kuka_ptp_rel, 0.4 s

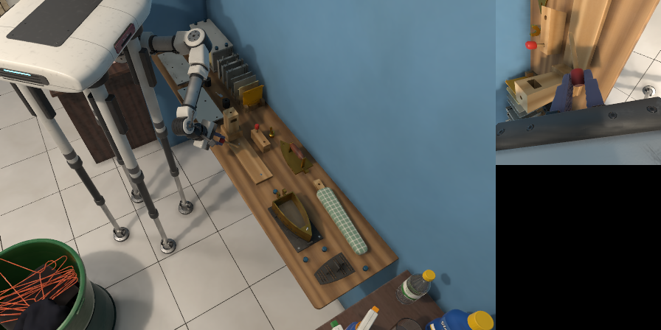R joints 84 104 108 99 106 100 -72, 10 -500 119, 47 -45 -76, -79 16 -59, 19. Torso joints 660. Base. Camera -892 -850 1272, 57 15 -81, 25 -97 0

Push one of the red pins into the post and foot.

PTP_REL {A1 0.77, A2 0.74, A3 2.51, A4 5.40, A5 0.42, A6 0.02, A7 -22.35}
GRIP(0.0)
